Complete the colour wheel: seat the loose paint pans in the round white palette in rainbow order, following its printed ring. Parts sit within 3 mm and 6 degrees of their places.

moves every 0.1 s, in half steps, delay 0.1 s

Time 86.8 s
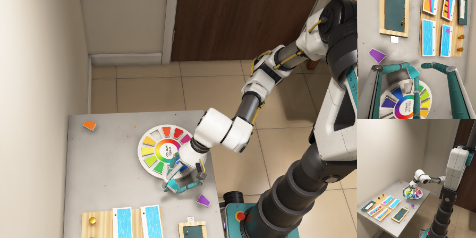C557 R519795376468592477409477533039t500472699i519511698m476515699e595750462

R503484519526430515500
R502486520531424515500e443452559
R504488521531420515500
R504490521530418510500
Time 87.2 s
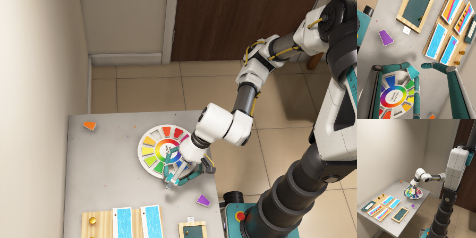C557 R519793379469592479406467494039t500472699i519511698m476515699e588744470

R503494523530418506500
R502496522532416502500
R500498522531416498500
R500500522529414492500
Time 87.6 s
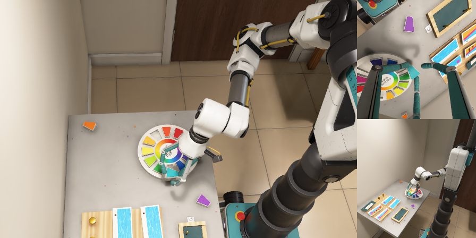C557 R520792383474595482426469441039t500472699i519511698m476515699e575733478

R498502521527414487500
R498504521523412481500
R496506520521410476500
R496506520517410470500
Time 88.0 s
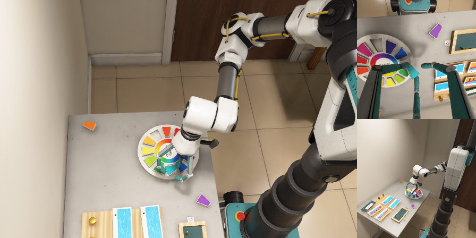C557 R520793387487598487457483411039t500472699i519511698m476515699e567727479

R497506518512410466500
R495506517507410462500
R495506517503412460500
R495510517499420461500
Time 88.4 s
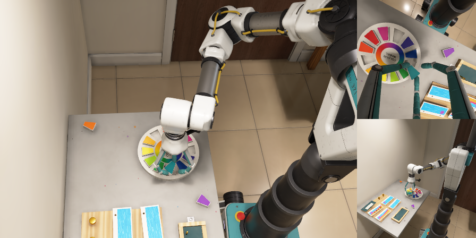C557 R521795391510599494505494400039t500472699i519511698m476515699e555720477

R497514514496432464500
R497516512493446469500
R499518508495460476500
R500520504495474485500
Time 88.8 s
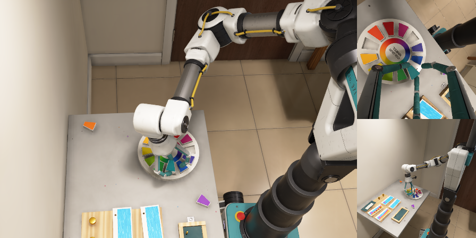C557 R521797395534594502546485412039t500472699i519511698m476515699e546716469

R502520501499486493500
R502514501
hold
hold
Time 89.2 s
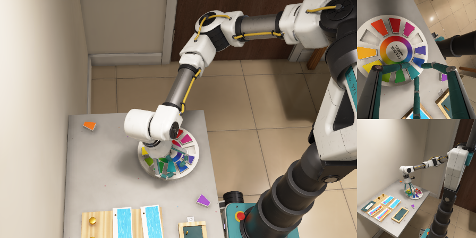C557 R522800395539592504552482417039t500472699i519511698m476515699e545717467

R501498498
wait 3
R501498498500500500500
R501500498498498499500
R502502496
R502506496499498497500
